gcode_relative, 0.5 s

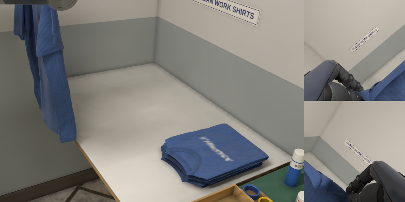R 409 -78 1488, 34 7 -94, 92 17 35, 0, tips 15 40 125, 24 50 126, 6 51 125, -10 43 56, -22 42 51. L 406 156 1489, 35 -4 -94, -93 12 -35, 0, tips 14 -39 125, 25 -48 125, 6 -50 126, -10 -43 56, -22 -42 51. Base. Camera 15 -1300 1692, 50 73 -47, 84 -54 7

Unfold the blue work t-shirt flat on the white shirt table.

T1 G91 G1 X2.2 Y0.0 Z-0.6
T2 G91 G1 X2.2 Y0.0 Z-0.7
M100 (base) -27.0 0.0 0.0
